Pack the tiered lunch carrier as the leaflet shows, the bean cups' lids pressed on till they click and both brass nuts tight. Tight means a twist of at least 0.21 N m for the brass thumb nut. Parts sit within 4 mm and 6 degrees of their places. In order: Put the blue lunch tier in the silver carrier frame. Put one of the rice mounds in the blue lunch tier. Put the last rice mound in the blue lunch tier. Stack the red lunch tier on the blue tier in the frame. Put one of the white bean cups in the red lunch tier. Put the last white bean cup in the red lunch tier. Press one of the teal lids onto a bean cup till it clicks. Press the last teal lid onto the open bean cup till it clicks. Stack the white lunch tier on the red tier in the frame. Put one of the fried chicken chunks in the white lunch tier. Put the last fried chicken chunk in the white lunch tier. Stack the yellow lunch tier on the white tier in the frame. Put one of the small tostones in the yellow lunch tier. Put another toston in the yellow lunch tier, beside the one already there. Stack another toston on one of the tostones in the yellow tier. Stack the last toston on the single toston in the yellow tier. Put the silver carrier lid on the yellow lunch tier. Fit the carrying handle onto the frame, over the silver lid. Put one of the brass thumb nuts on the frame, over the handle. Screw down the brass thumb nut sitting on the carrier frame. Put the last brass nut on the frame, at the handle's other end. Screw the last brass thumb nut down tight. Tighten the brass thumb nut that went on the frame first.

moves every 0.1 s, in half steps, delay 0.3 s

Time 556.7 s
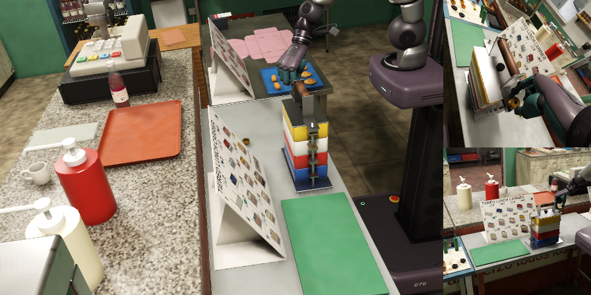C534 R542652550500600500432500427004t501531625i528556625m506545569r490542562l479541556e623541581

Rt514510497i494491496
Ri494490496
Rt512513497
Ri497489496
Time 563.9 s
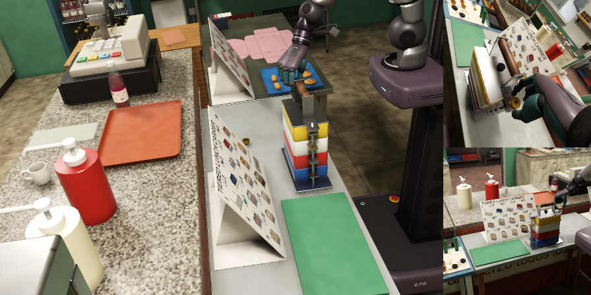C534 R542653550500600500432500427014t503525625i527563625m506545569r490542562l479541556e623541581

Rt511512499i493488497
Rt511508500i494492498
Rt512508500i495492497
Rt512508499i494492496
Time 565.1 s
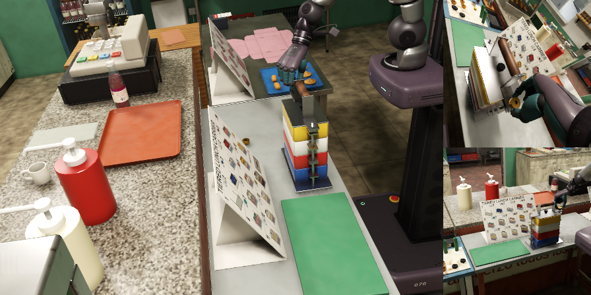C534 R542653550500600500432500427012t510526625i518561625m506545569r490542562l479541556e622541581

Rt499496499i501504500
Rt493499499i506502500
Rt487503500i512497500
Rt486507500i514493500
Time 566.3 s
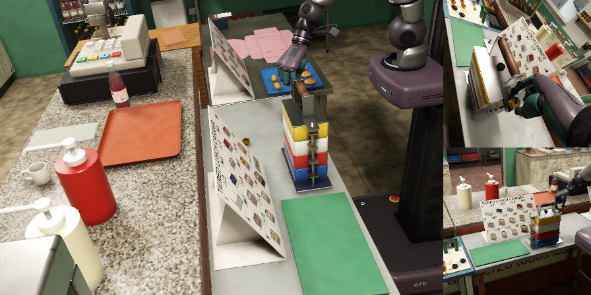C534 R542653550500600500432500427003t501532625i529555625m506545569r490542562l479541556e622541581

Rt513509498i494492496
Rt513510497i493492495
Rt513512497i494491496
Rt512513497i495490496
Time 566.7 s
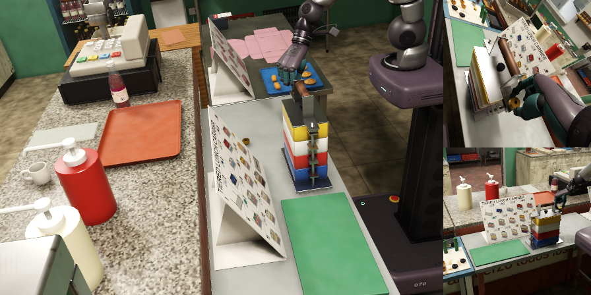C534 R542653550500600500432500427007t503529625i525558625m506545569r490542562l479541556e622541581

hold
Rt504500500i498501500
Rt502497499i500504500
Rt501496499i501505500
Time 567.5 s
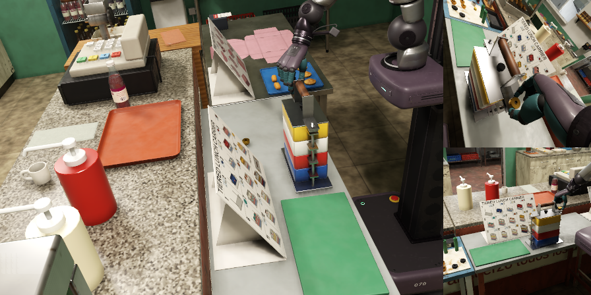C534 R542653550500600500432500427018t514522624i516566625m506545569r490542562l479541556e622541581

Rt495509500i505492499
Rt504511500i497490498
Rt510513499i492488497
Rt512508499
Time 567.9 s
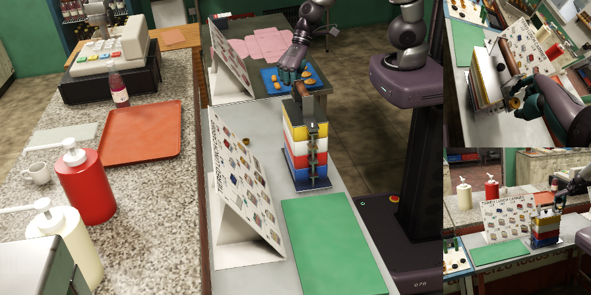C534 R542653550500600500432500427010t498527625i531560626m506545569r490542562l479541556e622541581

hold
Rt512508499i495492496
Ri495492496
Rt513509498i494492496
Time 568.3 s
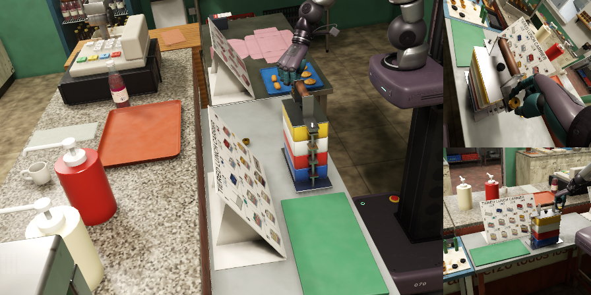C534 R542653550500600500432500427004t501531625i528556625m506545569r490542562l479541556e623541581

Rt513510497i493492496
Rt513511497
Rt512512497i495490496
Rt511514497i497489496
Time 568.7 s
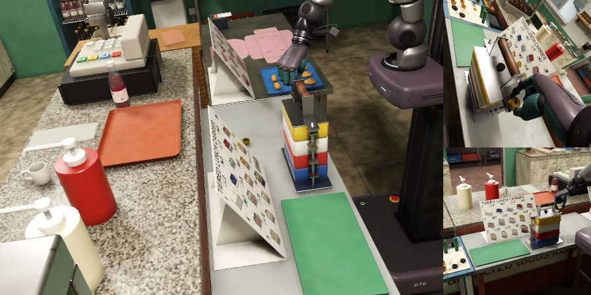C534 R542653550500600500432500427008t504528625i524558625m506545569r490542562l479541556e622541581

Rt505500500i496501500
Rt503498500i498503500
Rt501496499i499505499
Rt498497499i502503499
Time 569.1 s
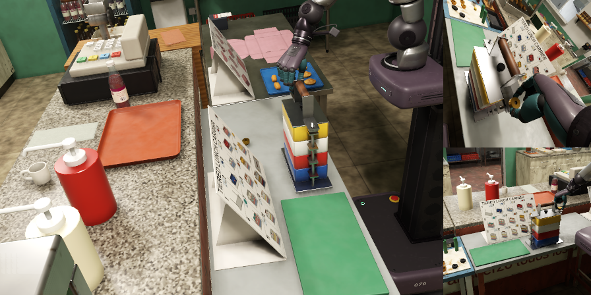C534 R542653550500600500432500427013t512525625i517562625m506545569r490542562l479541556e622541581

Rt492500500i508501500
Rt487504500i513496500
Rt486508500i513493500
Rt492509500i508492500
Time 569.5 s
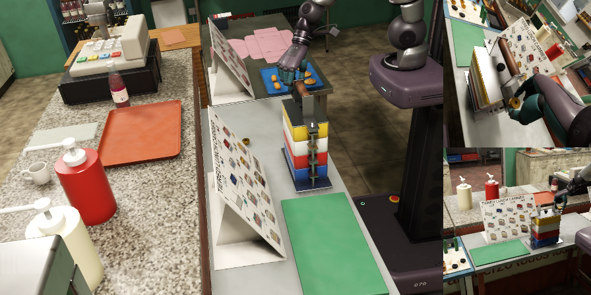C534 R542653550500600500432500427019t513522624i517566625m506545569r490542562l479541556e622541581

Rt501510500i500491499
Rt508512499i494488497
Rt510512498i492488496
Rt511508499i494492497
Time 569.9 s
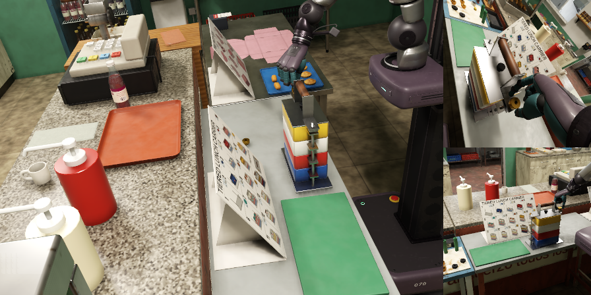C534 R542653550500600500432500427007t498530625i531559625m506545569r490542562l479541556e622541581

Rt511507500
Rt512508499i495492496
Rt513508498i494492496
Rt513509498i493492496
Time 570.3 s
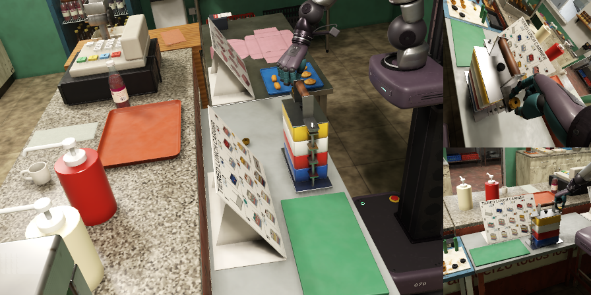C534 R542653550500600500432500427004t501531624i527556625m506545569r490542562l479541556e622541581

Rt513510497i493491496
Rt513512497i495490496
Ri497489496
Rt509514496i498489496
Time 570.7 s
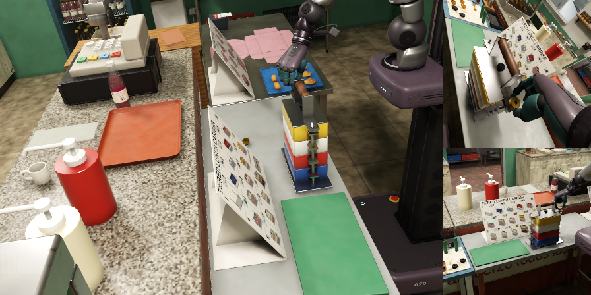C534 R542653550500600500432500427010t506527625i522559625m506545569r490542562l479541556e622541581

Rt503499500i497502500
Rt502496500i499505500
Rt500496500i501505500
Rt495499500i506502500
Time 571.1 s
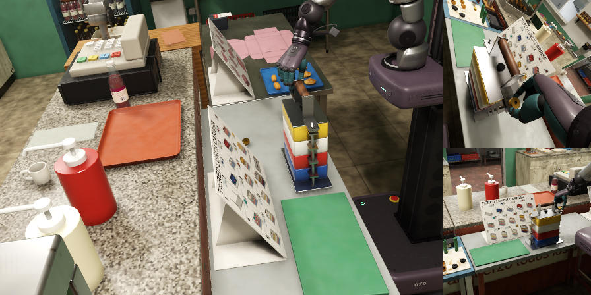C534 R542653550500600500432500427013t513525625i516562625m506545569r490542562l479541556e622541581

R501500501t488503500i511498500
Rt485507500i514494500
Rt489508500i510492500
Rt497509500i503492499
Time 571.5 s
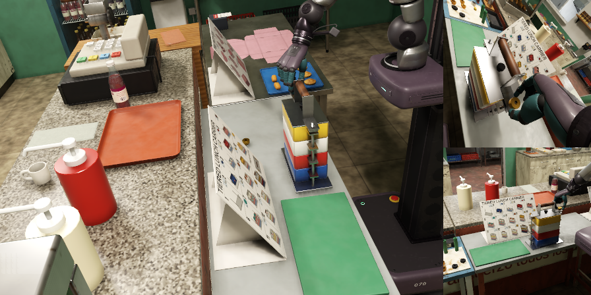C534 R542653550500600500432500427018t511522625i519566625m506545569r490542562l479541556e622541581

Rt506511499i496489497
Rt510512498i492488496
Rt512508499i494491497
hold
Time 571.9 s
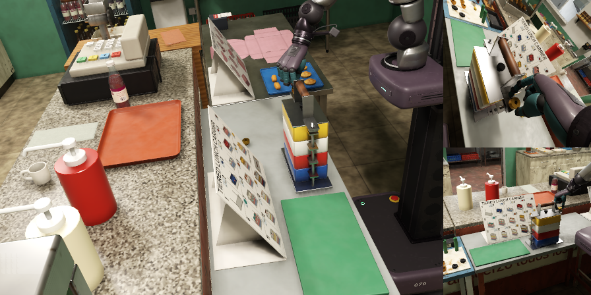C534 R542653550500600500432500427005t499531625i530557625m506545569r490542562l479541556e622541581

Rt512508499i495492497
Ri494492496
Rt512509498i493492496
Rt513510498i494492496
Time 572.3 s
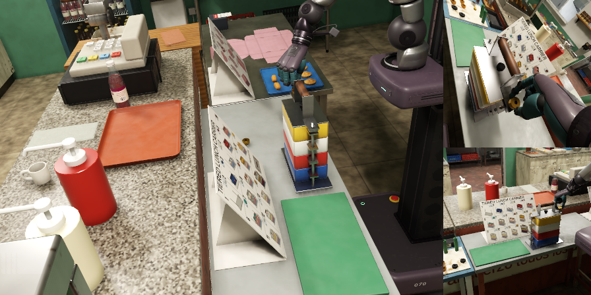C534 R542653550500600500432500427005t502530625i528556625m506545569r490542562l479541556e622541581

Rt513511497i494491496
Rt513513497
Rt511514496i497489496
Rt504500500i497501500
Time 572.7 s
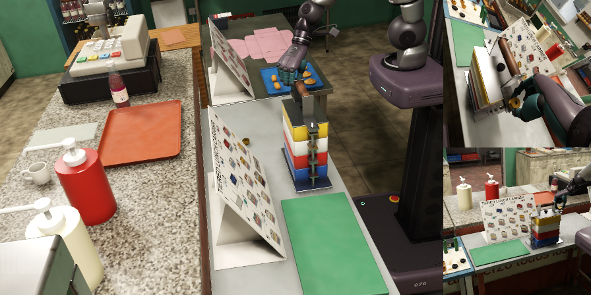C534 R542653550500600500432500427011t507526625i521560625m506545569r490542562l479541556e622541581

Rt502497499i499504500
Rt500496500i500505500
Rt497498500i504503500
Rt491501500i509500500
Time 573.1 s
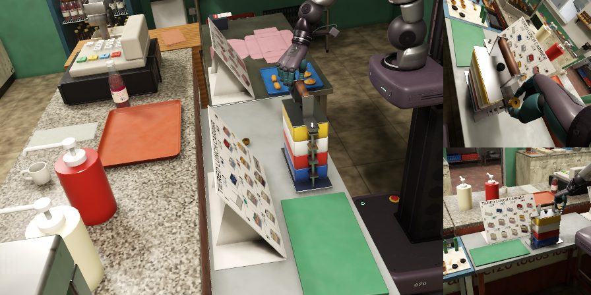C534 R542653550500600500432500427014t514524625i515563625m506545569r490542562l479541556e622541581

Rt486505500i513495500
Rt486508500i512493500
Rt493509499i506492499
Rt503511499i499490498
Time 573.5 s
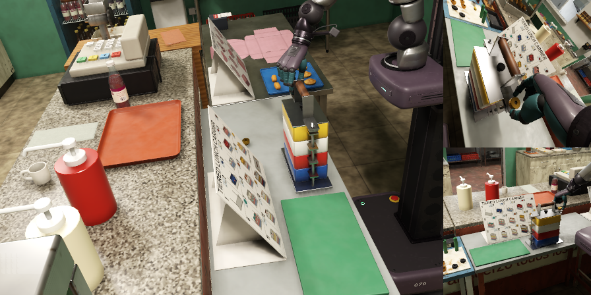C534 R542653550500600500432500427018t508523625i522566625m506545569r490542562l479541556e622541581

Rt509512499i493488497
Rt511512499i493488497
Rt511508500i494492497
Rt512507499
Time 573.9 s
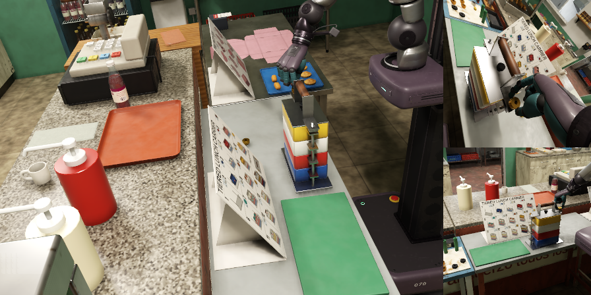C534 R542653550500600500432500427003t499532624i530555625m506545569r490542562l479541556e622541581

Rt512508499i494492496
Rt513508498i494492496
Rt513509498i493492496
Rt514511497i494491496
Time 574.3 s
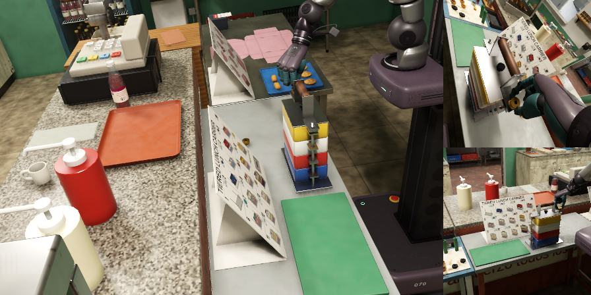C534 R542653550500600500432500427005t502530625i527556625m506545569r490542562l479541556e622541581

Rt513512497i495490496
Ri496489496
Rt509514496
Rt503499500i498503500
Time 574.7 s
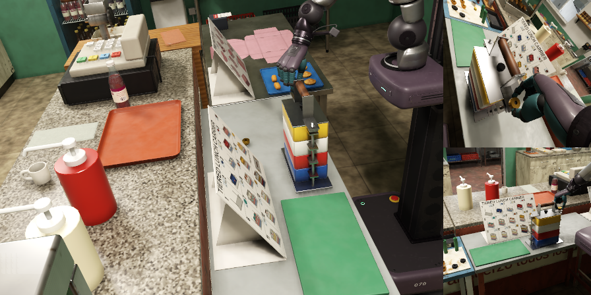C534 R542653550500600500432500427011t508526625i520560626m506545569r490542562l479541556e622541581

Rt502496500i500505500
Rt499497500i502505500
Rt493499500i506502500
Rt487503500i512497500
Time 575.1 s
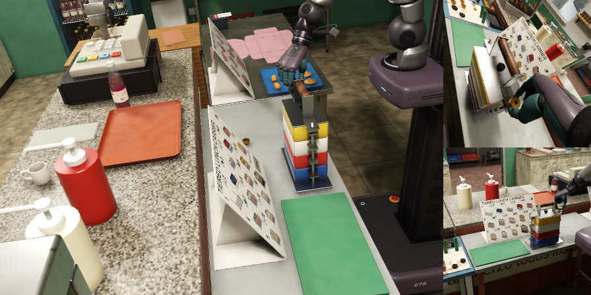C534 R542653550500600500432500427015t514524625i516563626m506545569r490542562l479541556e622541581

Rt485507500i513493500
Rt490508499i509492499
Rt499510499i501491498
Rt507512499i495489497
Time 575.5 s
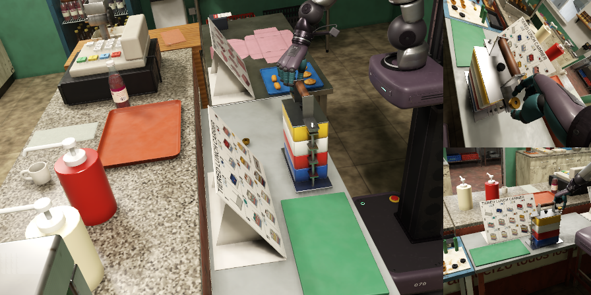C534 R542653550500600500432500427016t505523625i525564626m506545569r490542562l479541556e622541581

Rt511512499i493488497
Rt511508500i494491498
Rt511508499i494492497
R503500500t511508499
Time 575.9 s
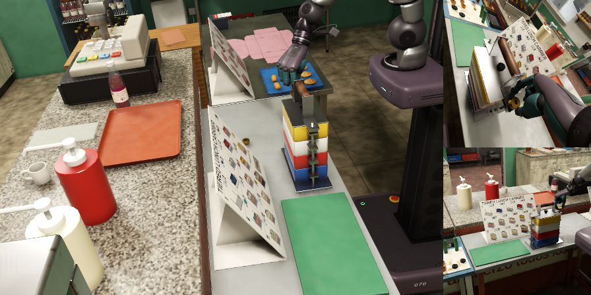C534 R542653550500600500432500427003t500532625i529555624m506545569r490542562l479541556e622541581

Rt512508498i494492496
Rt513509498i494492496
Rt514510497i494492495
Rt513512497i494491496
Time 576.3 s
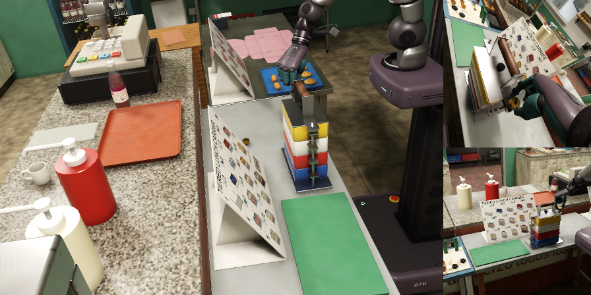C534 R542653550500600500432500427006t502530625i526557625m506545569r490542562l479541556e622541581

Rt512513497
Rt510514497
Rt504500500i498501500
Rt502497500i499504500
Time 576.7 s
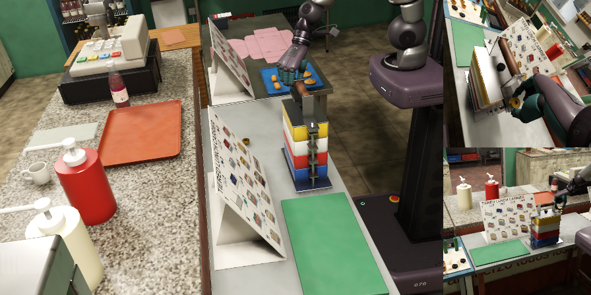C534 R542653550500600500432500427012t510526625i518561625m506545569r490542562l479541556e622541581

Rt501496500i500505500
Rt496498500i504503500
Rt489501500i510499500
Rt485506500i513494500
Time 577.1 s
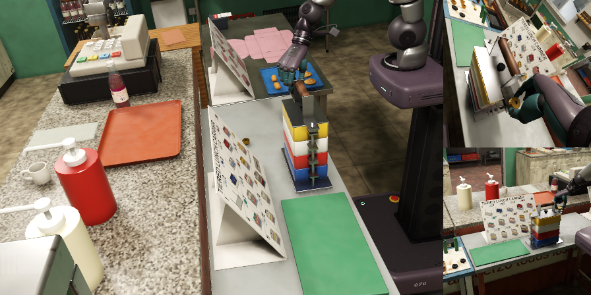C534 R542653550500600500432500427016t514524625i516564625m506545569r490542562l479541556e622541581

Rt487508500i511492500
Rt496509499i505492499
Rt505511499i498490498
Rt510512498i493488496
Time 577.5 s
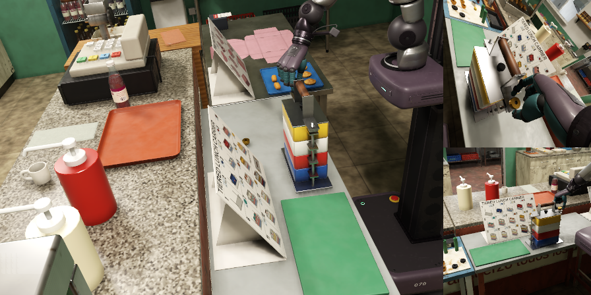C534 R542653550500600500432500427014t501525625i528563626m506545569r490542562l479541556e622541581

Rt512508500
Ri494492497
Rt511508499
Rt512508498i494492496
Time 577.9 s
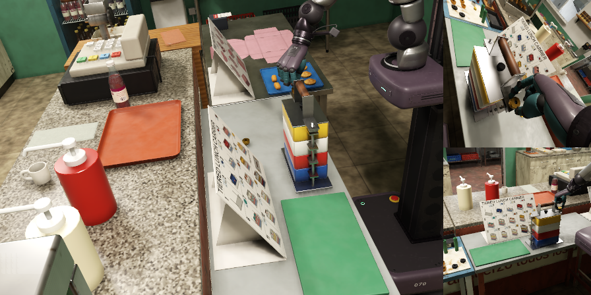C534 R542653550500600500432500427003t500532624i529555625m506545569r490542562l479541556e622541581

Rt513509498i494492496
Rt513510498i493492496
Rt513511497i494491496
Rt512513497i495490496
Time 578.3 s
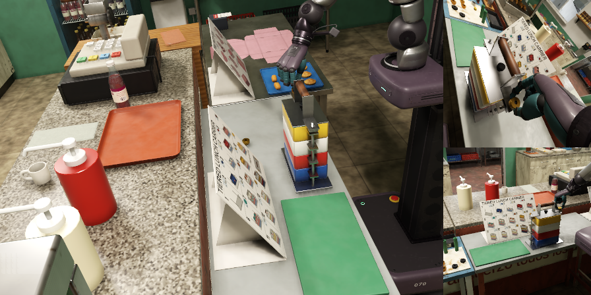C534 R542653550500600500432500427007t503529625i526557625m506545569r490542562l479541556e622541581

Rt511514496i497489496
Rt505500500i497501500
Rt503498500i499503500
Rt501496500i499505500
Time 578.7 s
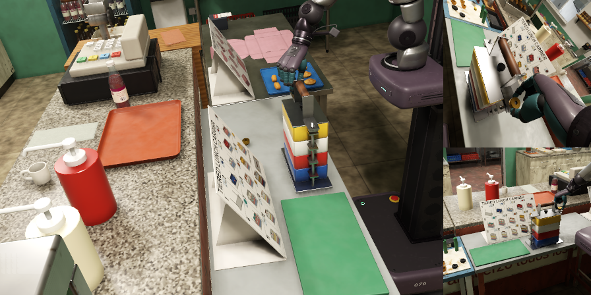C534 R542653550500600500432500427012t511526625i518561625m506545569r490542562l479541556e622541581

Rt498497499i502503499
R501500501t492500500i508501500
Rt487504500i513496500
Rt485508500i513493500
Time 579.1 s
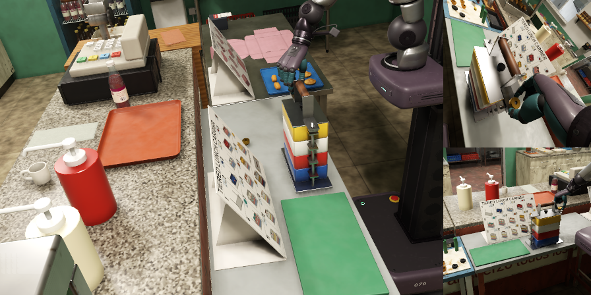C534 R542653550500600500432500427017t514522625i516565625m506545569r490542562l479541556e622541581

Rt491509500i507492500
Rt501510500i500491499
Rt509512499i494488497
Rt511512498i493488496
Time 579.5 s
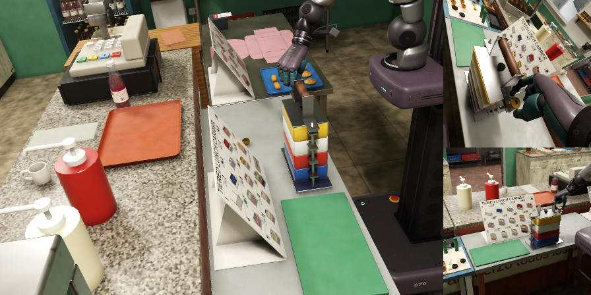C534 R542653550500600500432500427011t499527625i530561625m506545569r490542562l479541556e622541581

Rt511508499i494492497
Rt511507499
Rt512508499i494492496
Rt513509498i494492496
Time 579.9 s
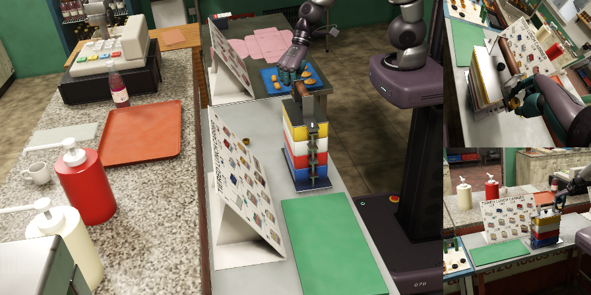C534 R542653550500600500432500427003t501532625i529555625m506545569r490542562l479541556e622541581

Rt513510498i494492496
Rt513511497i494491496
Rt513512497i495491496
Ri496490496
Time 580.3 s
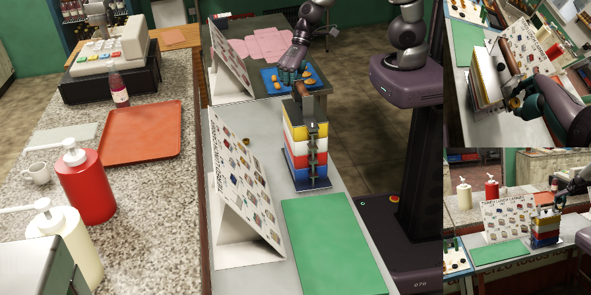C534 R542653550500600500432500427008t504528625i524558625m506545569r490542562l479541556e622541581

Rt510514496
Rt504499500i497502500
Rt502496500i498505500
Rt500496500i500505500
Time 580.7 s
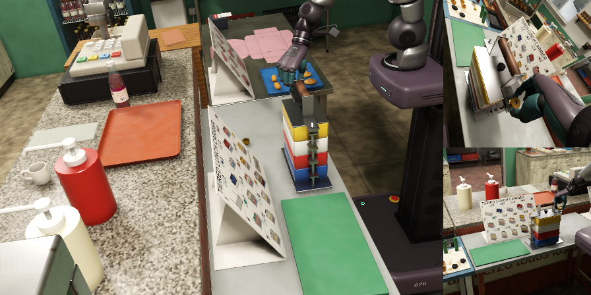C534 R542653550500600500432500427012t512525625i518561625m506545569r490542562l479541556e622541581

Rt494498500i505502500
Rt488502500i511498500
Rt486507500i514494500
Rt489509499i510492499
